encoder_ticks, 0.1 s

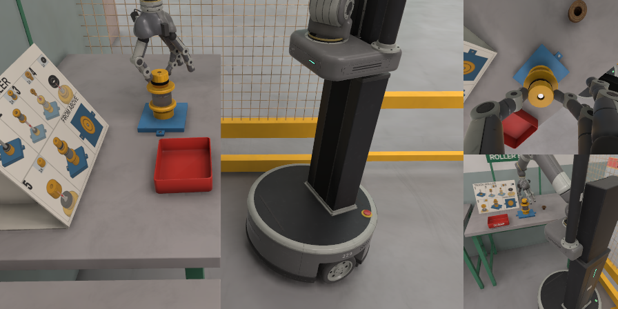R joints -30 36 -38 89 3 75 125, 653 30 1023, 0 0 -100, -94 -34 0, 44, tips 0 -35 175, 30 95 177, 0 33 178, -30 94 176. Torso joints 764. Camera 849 1089 1490, -30 -75 -59, -93 37 1
1711,2459,1614,3060,2084,2896,3473,44,0,-35,175,30,95,177,0,33,178,-30,94,176,764

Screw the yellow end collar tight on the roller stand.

1700,2463,1600,3061,2092,2899,3519,30,0,-13,168,30,94,177,0,-2,165,-30,95,176,764
